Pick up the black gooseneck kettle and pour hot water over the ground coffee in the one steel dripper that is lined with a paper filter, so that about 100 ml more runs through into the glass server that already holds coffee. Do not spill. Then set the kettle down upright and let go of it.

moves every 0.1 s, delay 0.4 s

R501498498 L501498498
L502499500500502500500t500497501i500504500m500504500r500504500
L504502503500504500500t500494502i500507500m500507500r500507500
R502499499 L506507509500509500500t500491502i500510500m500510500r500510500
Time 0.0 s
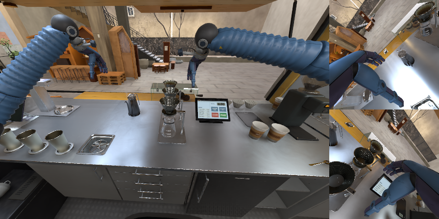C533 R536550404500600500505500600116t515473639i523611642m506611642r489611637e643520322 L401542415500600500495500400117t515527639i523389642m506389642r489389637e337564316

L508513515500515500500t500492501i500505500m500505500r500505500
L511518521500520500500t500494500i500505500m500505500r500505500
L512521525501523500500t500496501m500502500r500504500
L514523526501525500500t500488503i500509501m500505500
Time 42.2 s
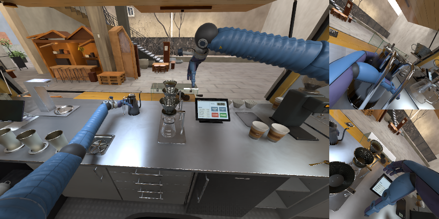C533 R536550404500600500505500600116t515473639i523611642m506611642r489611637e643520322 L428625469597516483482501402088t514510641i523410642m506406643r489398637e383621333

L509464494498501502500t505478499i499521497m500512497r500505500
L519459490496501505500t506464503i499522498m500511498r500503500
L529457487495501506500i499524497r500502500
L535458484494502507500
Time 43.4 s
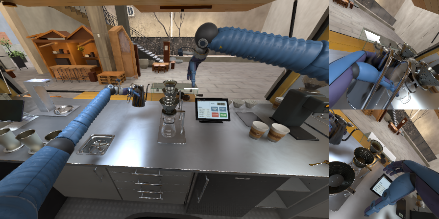C533 R536550404500600500505500600116t515473639i523611642m506611642r489611637e643520322 L453592458593527474479479404085t515507642i522408641m506407643r489398637e371607333

L535466489493501508500e517472520
L534471496493502509500e524469523
L530479504493501508500
L523487510494500507500i500529497m499517496r500506501
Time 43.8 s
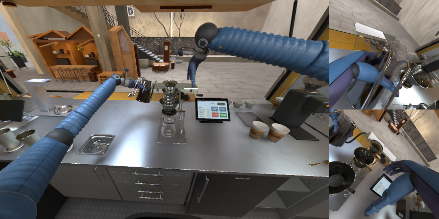C533 R536550404500600500505500600116t515473639i523611642m506611642r489611637e643520322 L468578451589534468480467408085t514507641i522408641m506407643r489398637e373596339

L516493511496500506500t503482499i500525497m499515497r500507500
L509495508498500505500
L504495503499500503500t506466501i499523497m499514497r500504500
hold
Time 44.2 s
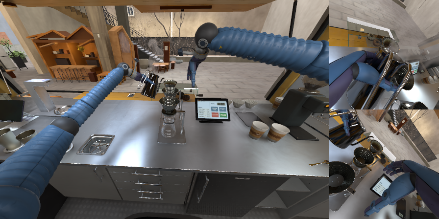C533 R536550404500600500505500600116t515473639i523611642m506611642r489611637e643520322 L481569451585539463483455413064t515491646i522415641m506411642r489402637e382585348

hold
Lt504467504i499528498m499518497r500506501
hold
L500497499500500502500
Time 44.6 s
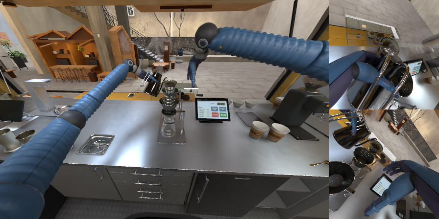C533 R537550404500600500505500600116t515473639i523611642m506611642r489611637e644520322 L486568455583541461484451414084t515507641i523409641m506407643r490397637e387582351

L500496499t503483499i499523497m499515497r500506500
L501494499499501503500r500506500
L501491499498501504500t504482498i499518497
L503487499497502506500t505468501i499521498m500514497r500505500
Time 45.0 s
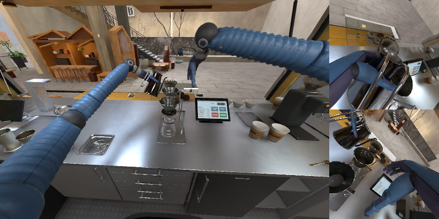C533 R536550404500600500505500600116t515473639i523611642m506611642r489611637e643520322 L485569454583541461484451414061t515490646i523416642m506412642r490401638e386582350

L503484499495503508500m500514497r500504500
L505482500493504510500
L505481501492504511500
L504483501492502511500t502470502m499518496
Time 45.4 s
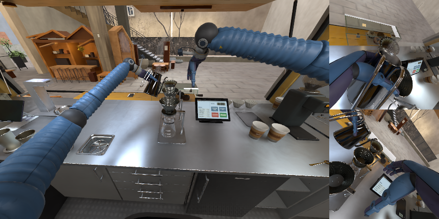C533 R536550404500600500505500600116t515473639i523611642m506611642r489611637e643520322 L485567454581543460485448416082t515507642i523412641m506408643r489398637e389578352

L503484501493500510500
L503485502494500509500
L503485502494500509500
L503486502494500508500
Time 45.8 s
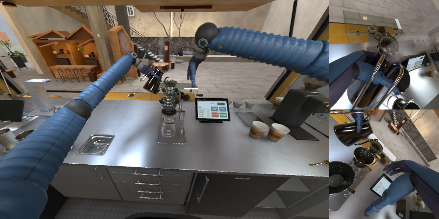C533 R536550404500600500505500600116t515473639i523611642m506611642r489611637e643520322 L487562454573547450488438423081t516504643i524409641m506406643r490395637e398566357

L503487502495500508500t505468503r500506501
L503488501495501507500
L503489501496501507500
L502490501496500506500
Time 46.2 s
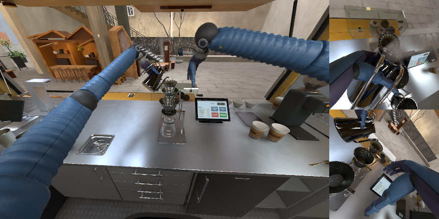C533 R537550404500600500505500600116t515473639i523611642m506611642r489611637e644520322 L489556457568549445495429430082t514505642i524410641m506406642r490395637e408556361

L501491500497500505500
L500492499498500504500
L500494499499500503500
hold
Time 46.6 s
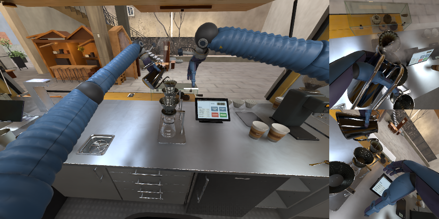C533 R537550404500600500505500600116t515473639i523611642m506611642r489611637e644520322 L491553458563550441500424435082t515505642i524409641m506406642r490395637e417548362

L498497498500500502500
hold
L499496497500500502500
L499496497t503467503i498527498
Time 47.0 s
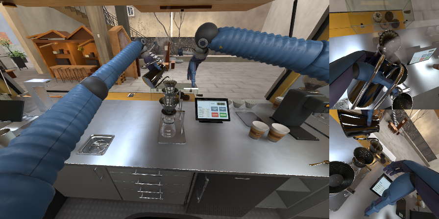C533 R537550404500600500505500600116t515473639i523611642m506611642r489611637e643520322 L491551458562550440503422438082t516505642i524409641m506406642r490395637e421545363

hold
hold
hold
hold
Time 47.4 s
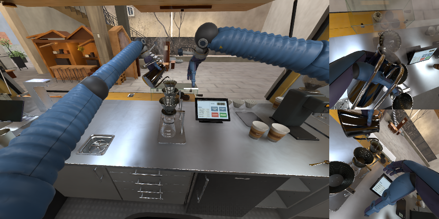C533 R537550404500600500505500600116t515473639i523611642m506611642r489611637e644520322 L491551458561551440503422438082t516505642i524409641m506406642r490395637e421545363

hold
hold
hold
hold
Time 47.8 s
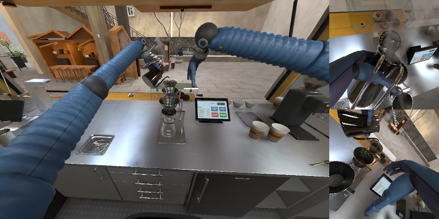C533 R537550404500600500505500600116t515473639i523611642m506611642r489611637e643520322 L491551458561551440503422438082t515505642i524409641m506406642r490395637e421545363

hold
hold
hold
Lt504466503r500505500
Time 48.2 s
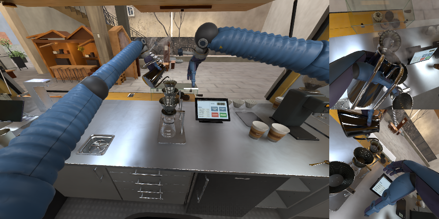C533 R537550404500600500505500600116t515473639i523611642m506611642r489611637e644520322 L491551458561551440503422438082t515505642i524409641m506406642r490395637e421545363

hold
hold
hold
hold
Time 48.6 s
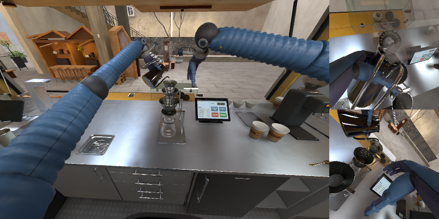C533 R537550404500600500505500600116t515473639i523611642m506611642r489611637e644520322 L491551458561551440503422438082t515505642i524409641m506406642r490395637e421545363

Lt503472499r500507500
Lt503487499i498521498m500515496r500507500
Lt503484498i498519498m500515496r500507500
Lt505467500i498524498m500517496r500506500
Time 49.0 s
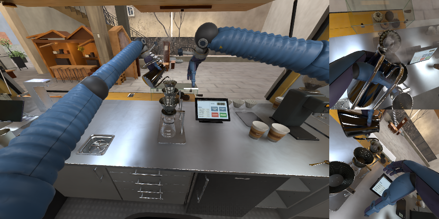C533 R537550404500600500505500600116t515473639i523611642m506611642r489611637e644520322 L491551458561551440503422438067t515492647i524413641m506409642r490397637e421545363

Lt504464502m500516496
Lr500506500
hold
hold
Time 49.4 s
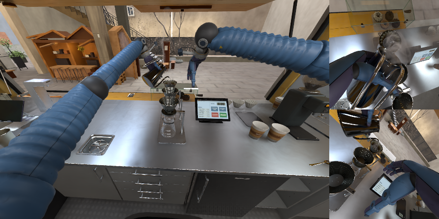C533 R537550404500600500505500600116t515473639i523611642m506611642r489611637e644520322 L491551458561551440503422438082t515506642i524411641m506407642r490397637e421545363

hold
Lt503473499m500519496r500508501
Lt502488498i497521498m500516496r500508500
Lt503485498i497519498
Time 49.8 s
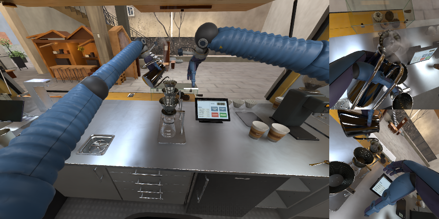C533 R537550404500600500505500600116t515473639i523611642m506611642r489611637e644520322 L491551458561551440503422438081t516503643i524408641m506405642r490394636e421545363

Lt505467500m500516496r499506500
Lt504463502i498525498
hold
Lt502468503
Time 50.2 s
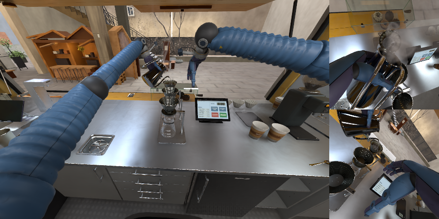C533 R537550404500600500505500600116t515473639i523611642m506611642r489611637e644520322 L491551458561551440503422438081t515505642i523411641m506408642r490397637e421545363

hold
hold
hold
Lt502487498i498521498m500515496r500508500
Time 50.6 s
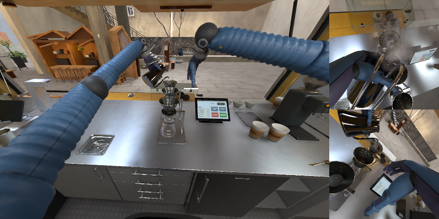C533 R537550404500600500505500600116t515473639i523611642m506611642r489611637e644520322 L491551458561551440504422438082t516503642i523408640m506405642r489394636e421545363

Lt503484498i498519498
Lt505467500m499516496r501507501
Lt505463503m499515497r501506501
Lt504464503m500516497r500506500
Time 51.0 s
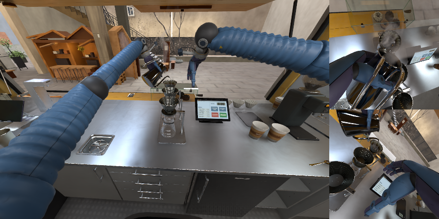C533 R537550404500600500505500600116t515473639i523611642m506611642r489611637e644520322 L491551458561551440504422438071t514498646i523414641m506410642r489398636e421545363

Lt502467503i498528499m500518497r500506500
hold
hold
hold
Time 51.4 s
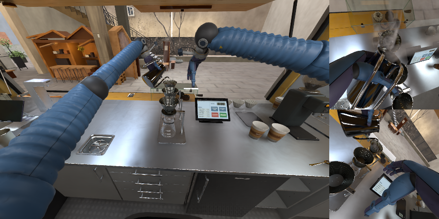C533 R537550404500600500505500600116t515473639i523611642m506611642r489611637e644520322 L491551458561551440504422438081t516503642i523409641m506406642r490395637e421545363

hold
hold
hold
hold
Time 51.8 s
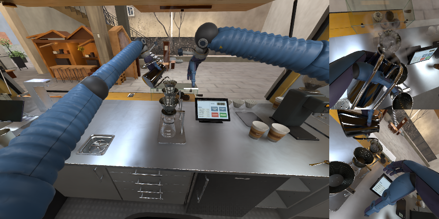C533 R537550404500600500505500600116t515473639i523611642m506611642r489611637e644520322 L491551458561551440504422438082t515503642i523408641m506406642r489395636e421545363

hold
L498499497501500500500
L497502496503500498500
L494506495506500495500
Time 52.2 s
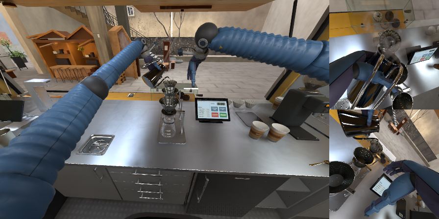C533 R537550404500600500505500600116t515473639i523611642m506611642r489611637e644520322 L491551458561551440504422438082t515504642i523408641m506406642r489395636e421545363

L493510493509500492500e470528495
Re498504504 L490513492511500490500e462536492
L489516490512500488500e463541489
L488513489512500487500e463542485
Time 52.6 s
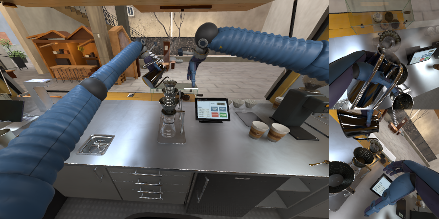C533 R537550404500600500505500600116t515473639i523611642m506611642r489611637e643520322 L491553458563551441501424435082t515504642i523408641m506406642r489395636e414550362

Re499501502 L487514487513500487500t504467502m499518496e465544483
L484514485513500487500e466544480
L480511484513500487500e467542477
L473518488512499487500e468542475
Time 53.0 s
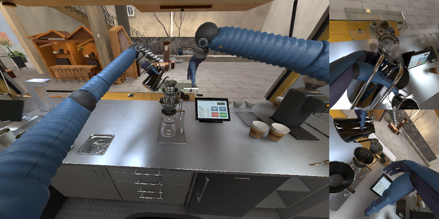C533 R537549404500600500505500600116t515473639i523611642m506611642r489611637e644520322 L488559455571549450489437423082t515504642i523408641m506406642r489395636e396566357

L467525495511499488500e474543474
L462529504510499490500e483538478
L461533511509498492500e489532482
L461534514508498493500t502467503i500529499r501507501e493527484
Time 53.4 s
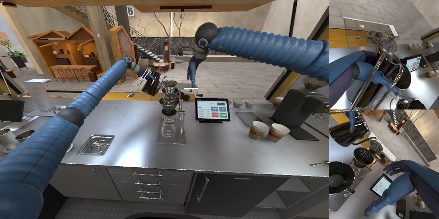C533 R537550404500600500505500600116t515473639i523611642m506611642r489611637e644520322 L481567450580543459478457412082t516504642i522408641m506406642r489395636e380586347

L462534513508498493500e497526486
L462533513508497493500e500525488
L462534513508497494500e504524491
L462534513508498494500e508521494
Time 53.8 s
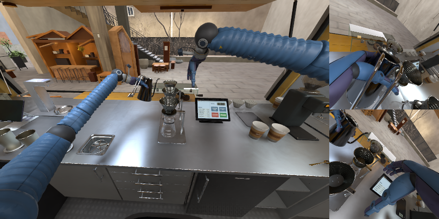C533 R536550404500600500505500600116t515473639i523611642m506611642r489611637e643520322 L464581453588536468476474407082t516504642i522408641m505406642r489395636e372601337

L463534514508498493500e512518497
L464533514508498493500t502466502e514515499
L466533512508498494500e516512502
L473532509506498496500e516509504
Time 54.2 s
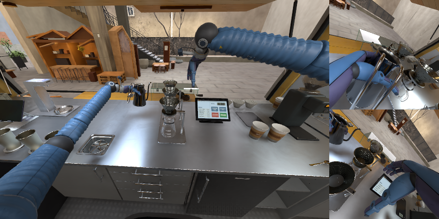C533 R536550404500600500505500600116t515473639i523611642m506611642r489611637e643520322 L447596459592529475477487403082t515504642i523408641m506406642r489395636e372611332

L484529505504499497500e516506505
L494523502503499499500e513504505
L499518499e510503505
L501511498e509501506
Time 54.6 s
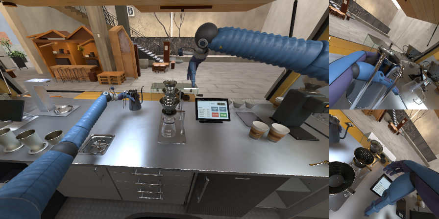C533 R536550404500600500505500600116t515473639i523611642m506611642r489611637e643520322 L432612465596522480480500402082t515503642i523408641m505406642r490395636e377618331

L501506498e507499505
L501504498t499467502r500506500e506498505
L501504498e506500504
Lt496467502e505500504
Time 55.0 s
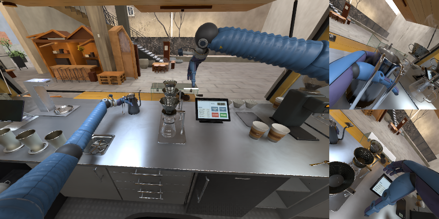C533 R536550404500600500505500600116t515473639i523611642m506611642r489611637e643520322 L429623467596520482481504402082t516503642i523408641m505406642r490395636e380620331

L500504498
hold
hold
hold
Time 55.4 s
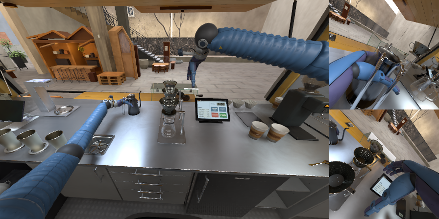C533 R536550404500600500505500600116t515473639i523611642m506611642r489611637e643521323 L428623468596521482481504402082t518503642i523407641m506406642r490396636e380620332

Lt495467502m500518496r501506500
hold
hold
Lt494467502
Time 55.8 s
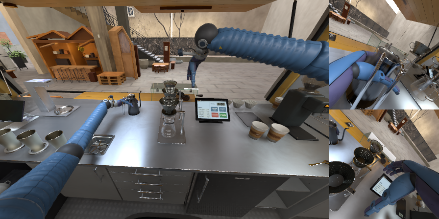C533 R536550404500600500505500600116t515473639i523611642m506611642r489611637e643520323 L428623468596521482481503402082t518503642i523407641m506406642r490396636e380620332

hold
hold
hold
hold
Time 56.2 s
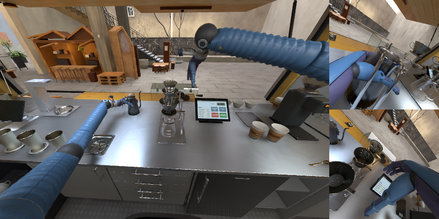C533 R536550404500600500505500600116t515473639i523611642m506611642r489611637e643520323 L428623468596522482481503402082t518503642i523407641m506406642r490396636e380620332

hold
Lt493467502
hold
hold
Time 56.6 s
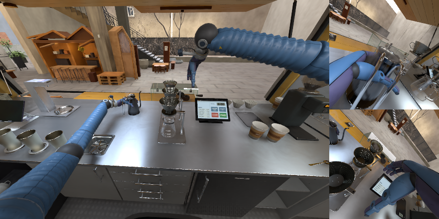C533 R536550404500600500505500600116t515473639i523611642m506611642r489611637e643520323 L428623468596522482481503402082t517503642i523407641m506406642r490396636e380620332

hold
hold
hold
hold
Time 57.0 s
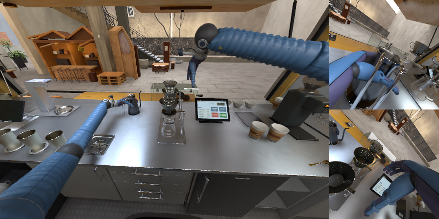C533 R536550404500600500505500600116t515473639i523611642m506611642r489611637e643520323 L428623468596522482481503402082t517503642i523408641m506406642r490396636e380620332

hold
hold
hold
hold
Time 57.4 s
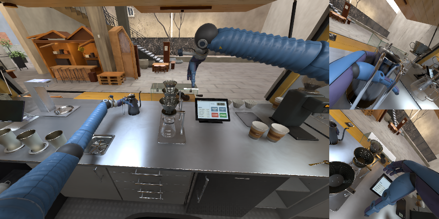C533 R536550404500600500505500600116t515473639i523611642m506611642r489611637e643520323 L428623468596522482481503402082t516503642i523408641m506406642r490396636e380620332

hold
hold
hold
hold
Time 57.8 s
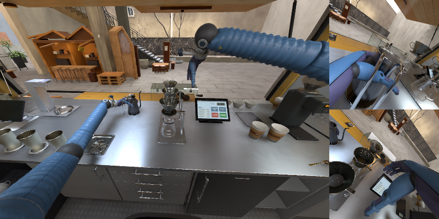C533 R536550404500600500505500600116t515473639i523611642m506611642r489611637e643520323 L428623468596522482481503402082t516503642i523408641m506406642r490396636e380620332

hold
hold
hold
Lt493468502m501518496
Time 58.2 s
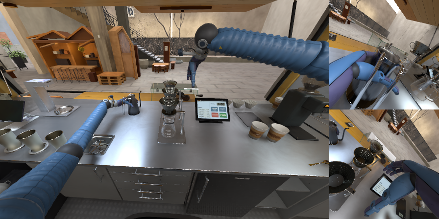C533 R536550404500600500505500600116t515473639i523611642m506611642r489611637e643520323 L428623468596522482481503402082t516503642i523408641m506406642r490396636e380620332

hold
hold
hold
hold
